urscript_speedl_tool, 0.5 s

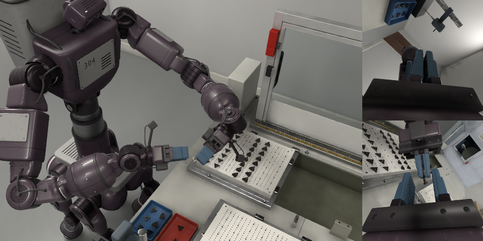R 11 850 806, 98 5 17, 14 -81 -57, 34. L 71 865 798, -65 36 -66, 14 -81 -58, 4. Camera 1022, 0 66 75, 100 0 0

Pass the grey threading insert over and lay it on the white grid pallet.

speedl(in_tool([0.000, 0.005, -0.061, 0.06, -0.17, 0.27]), a=5) # right
rq_move(162) # right
speedl(in_tool([0.090, 0.005, -0.083, 0.13, 0.56, 0.07]), a=5) # left
rq_move(254) # left
